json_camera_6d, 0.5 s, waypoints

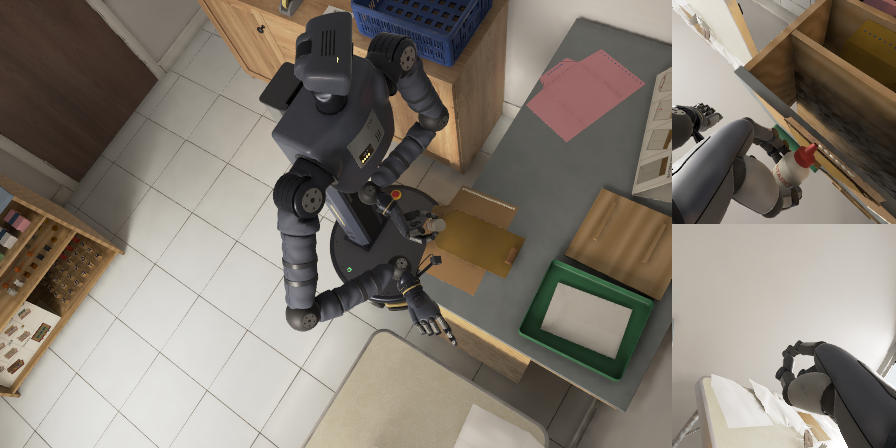R 299 307 1529, 48 83 28, 9 27 -96, 0, tips 33 78 94, 29 110 121, 6 40 64, -10 38 59, -22 37 55. L 301 6 1695, 99 -1 -13, -1 -100 2, 33, tips 15 -21 124, 23 -68 126, 6 -69 126, -10 -43 56, -22 -42 51. Base. Camera 2454, -25 -35 -90
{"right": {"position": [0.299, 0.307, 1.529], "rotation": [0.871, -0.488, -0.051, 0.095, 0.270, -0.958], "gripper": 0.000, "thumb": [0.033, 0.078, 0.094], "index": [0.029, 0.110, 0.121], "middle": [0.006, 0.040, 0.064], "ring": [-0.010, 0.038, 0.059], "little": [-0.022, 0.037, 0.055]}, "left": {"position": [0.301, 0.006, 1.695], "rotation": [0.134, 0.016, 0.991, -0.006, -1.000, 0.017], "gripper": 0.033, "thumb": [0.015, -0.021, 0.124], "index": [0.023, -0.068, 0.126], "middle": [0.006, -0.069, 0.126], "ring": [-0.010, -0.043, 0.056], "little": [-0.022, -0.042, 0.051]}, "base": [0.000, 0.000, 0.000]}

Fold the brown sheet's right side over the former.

{"right": {"position": [0.299, 0.307, 1.529], "rotation": [0.871, -0.488, -0.051, 0.095, 0.269, -0.958], "gripper": 0.000, "thumb": [0.033, 0.078, 0.094], "index": [0.029, 0.110, 0.121], "middle": [0.006, 0.040, 0.064], "ring": [-0.010, 0.038, 0.059], "little": [-0.021, 0.037, 0.056]}, "left": {"position": [0.291, 0.022, 1.689], "rotation": [0.127, 0.021, 0.992, -0.002, -1.000, 0.021], "gripper": 0.018, "thumb": [0.015, -0.033, 0.122], "index": [0.023, -0.063, 0.124], "middle": [0.006, -0.064, 0.124], "ring": [-0.010, -0.044, 0.056], "little": [-0.022, -0.042, 0.051]}, "base": [0.000, 0.000, 0.000]}
